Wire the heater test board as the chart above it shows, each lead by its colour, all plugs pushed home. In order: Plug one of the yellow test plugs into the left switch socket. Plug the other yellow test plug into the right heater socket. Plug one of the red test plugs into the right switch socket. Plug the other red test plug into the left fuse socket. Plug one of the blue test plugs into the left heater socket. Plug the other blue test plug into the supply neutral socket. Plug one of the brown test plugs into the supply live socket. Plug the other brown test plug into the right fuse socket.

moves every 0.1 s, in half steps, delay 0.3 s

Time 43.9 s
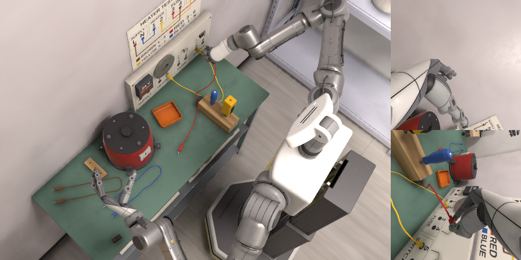C567 R536889511456572554432513428001t516537634i517561635m507549567r489547560e654815512 L449828351501485599600497499104t509510633i525388635m507387635r489387631e530875244

R541580558502498504500t502522492i504479491
R523572561t502520493i503481492
R498560564t502522492i504479491
R475542560502500501500t502522492
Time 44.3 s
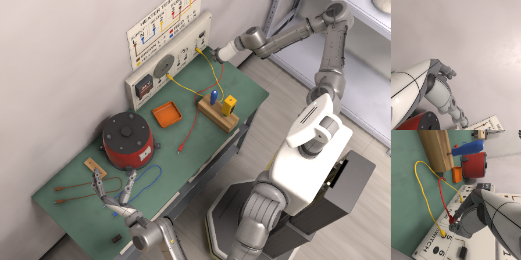C567 R545907523454571554434513426001t516537634i517561635m507549567r489547560e660826511 L449828351501485599600497499104t509510633i525388635m507387635r489387631e530875244

R463524548502498501500t503526489i505475488
R466510533t504530487i506471485
R476502520t504534484i507467482
R488500509t504533485i507469483
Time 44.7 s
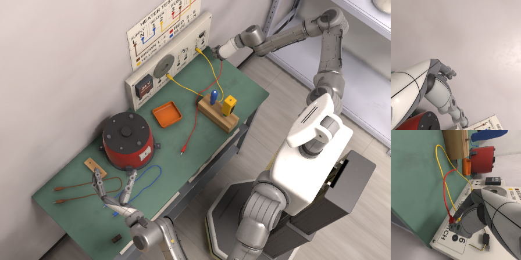C567 R544919537452570553434512425001t516537634i517561635m507549567r489547560e653833513 L449828351501485599600497499104t509510633i525388635m507387635r489387631e530875244

R498498503t503525490i505476489m500500499r500501499
Rt502519493i504481492
Rt502519493r500500499
Rt502520493i503481492r500499500
